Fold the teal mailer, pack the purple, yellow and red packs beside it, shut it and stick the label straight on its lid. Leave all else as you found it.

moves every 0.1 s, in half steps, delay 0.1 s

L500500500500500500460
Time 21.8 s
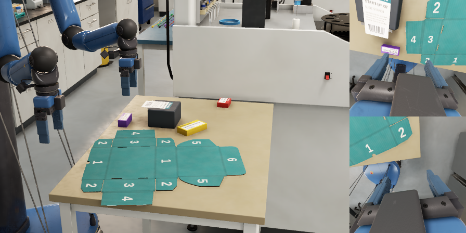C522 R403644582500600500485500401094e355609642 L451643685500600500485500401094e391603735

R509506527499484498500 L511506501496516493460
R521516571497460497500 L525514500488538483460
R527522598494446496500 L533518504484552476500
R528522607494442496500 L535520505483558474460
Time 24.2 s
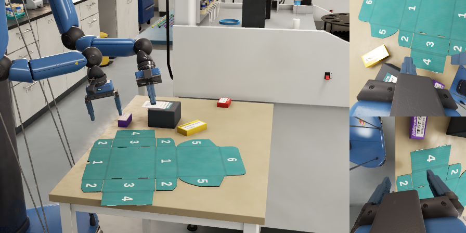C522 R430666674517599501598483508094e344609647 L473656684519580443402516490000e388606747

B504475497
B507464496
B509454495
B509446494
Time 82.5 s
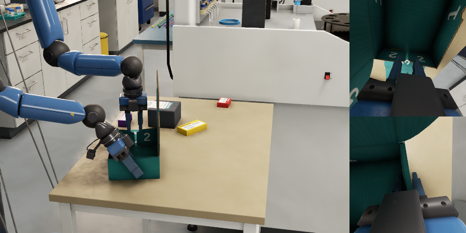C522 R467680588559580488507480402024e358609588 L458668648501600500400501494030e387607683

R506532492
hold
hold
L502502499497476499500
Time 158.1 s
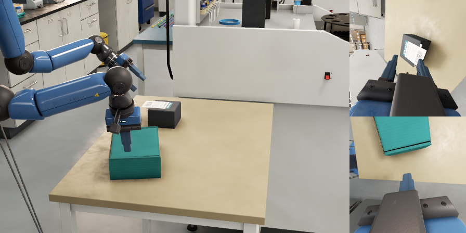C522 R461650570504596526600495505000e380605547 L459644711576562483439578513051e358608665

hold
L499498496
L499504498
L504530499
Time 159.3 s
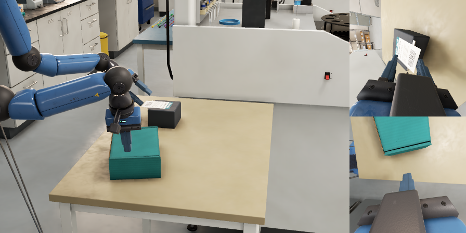C522 R461650570504596526600495505000e380605547 L466662711577562483440579513051e364606669

L504502499
hold
L500500500500500500460
L500500500500500500460
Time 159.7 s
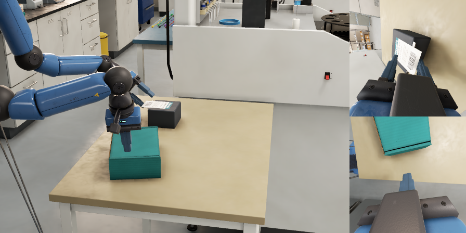C522 R461650570504596526600495505000e380605547 L467663711577562484440579513051e364606669

L500500500500500500460
hold
L500498500500500500465
hold
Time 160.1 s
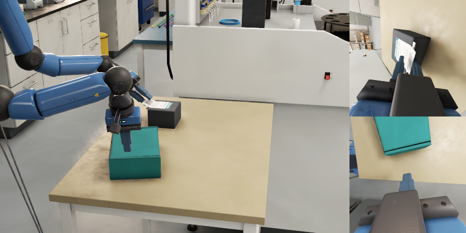C522 R461650570504596526600495505000e380605547 L467663711577562484440579513011e364606669

hold
hold
L500496500
L496472499
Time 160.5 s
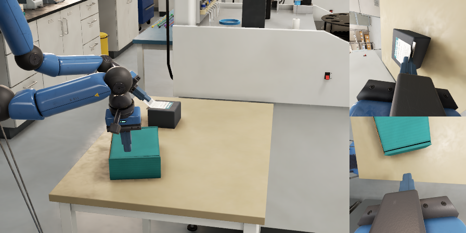C522 R461650570504596526600495505000e380605547 L467663711577562484439579513000e364606669

L494444500
L492430502
R498498501 L494422502
L496412499
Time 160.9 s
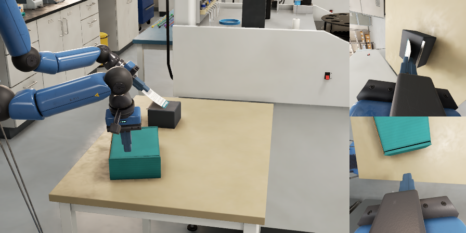C522 R461649570504596526600495505000e380605547 L466648711577562484439578513000e362607667

L498408501
L500440500
L502480499
L502498499
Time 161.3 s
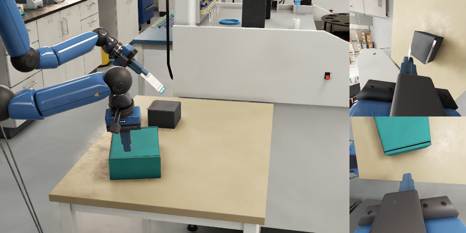C522 R460649570504596526600495505000e380605547 L465636711577562484439578513000e361607667

hold
hold
hold
R514500537 L494504456499496498500
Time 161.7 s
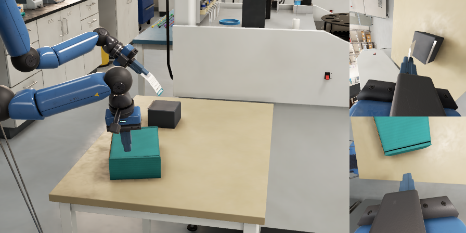C522 R460649570504596526600495505000e380605547 L466635711577562484440579513000e362607667

R530500574500498500500 L490508411499492496500
R536498587 L489510394501490496500
R535498588500498500500 L490508396501490496500
R534498586500496500500 L490508396499492496500
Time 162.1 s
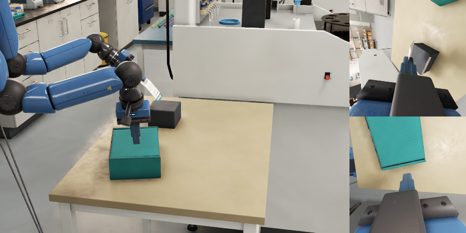C522 R468650588503597526600495506000e389601553 L463637690579560489441580509000e349609654

R532498580 L490510396499492496500
R518498551 L490510398499492496500
L488510399499492496500
R499500498502500499500 L488508397501492496500
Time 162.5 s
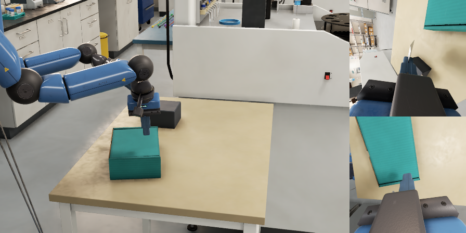C522 R472649600503597526600495507000e395597558 L461640667581558494442581505000e336609649

L489508394501490496500
L490508396499490496500
L490510398499492496500
R501500502 L490512398499492496500
